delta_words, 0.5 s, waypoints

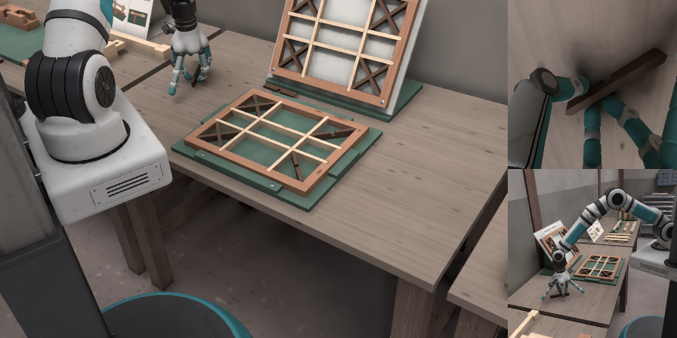R -233 749 1359, 0 100 0, 99 0 -14, 23, tips 0 -19 146, 113 -37 129, 11 15 147, -12 16 147, -112 -37 130. Base. Camera 769, -5 63 77, 100 8 0

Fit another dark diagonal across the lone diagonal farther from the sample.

R right 0 close 23t500508501i501500499m494492500r505493500l500500500 B500500500
